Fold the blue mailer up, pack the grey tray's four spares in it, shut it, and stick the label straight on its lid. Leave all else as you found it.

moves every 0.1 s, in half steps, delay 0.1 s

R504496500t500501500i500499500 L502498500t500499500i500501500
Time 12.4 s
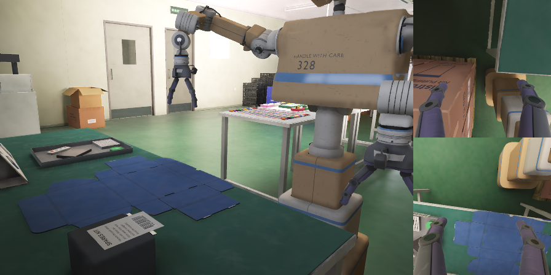C513 R475533542500600500574500433126t500426646i500574647e498447589 L593572391500600500425500567126t500575646i500426647e637534438

R506498503491504493500t500505500i500495500 L500494496492506501500t500495500i500505500
R509500509478512481500e509516537 L496486486478514501500i500505500
R507506511462518466500t500504500i500496500e513536559 L486480482462526501500t500495500i500505500
R501510506447522458500t500504500i500496500e510570565 L474476481452538500500t500496500i500504500
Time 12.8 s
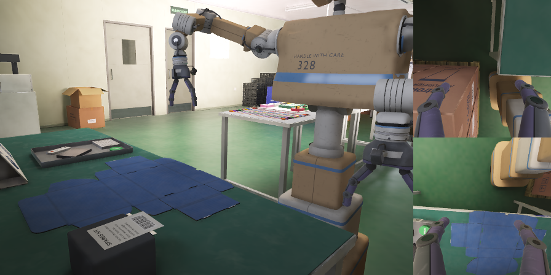C513 R476534543509599490570486430122t500430646i500569647e498449593 L592570389500599490430507571122t500570646i500431647e639534438

R494518497430524456500i500496500e511614573 L460478489445550499500i500505500
R489524489414524458500t500503500i500496500 L449480498441560499500t500497500i500504500
R487534473409526461500t500503500i500496500 L443484511442570501500t500497500i500504500
R485544458416526468500i500496500e514602514 L444486521446576501500t500497500i500504500
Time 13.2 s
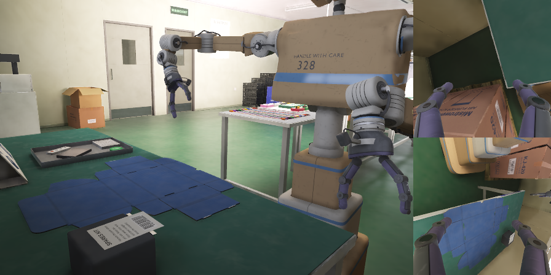C513 R475538540531572439546432443113t500435646i500564647e501471607 L582566386490588453460540583112t500565646i500437647e648536435

R488544449437520475500t500503500i500496500e505566495 L452490520454570502500t500497500i500504500
R497536446464510484500t500503500i500496500e495556476 L465492514466556500500t500497500i500504500
R499526442483504490500t500503500i500496500e486548463 L475490507474544501500t500497500i500504500
R501526441489502491500t500503500i500496500e485544458 L476488505478538501500t500497500i500504500
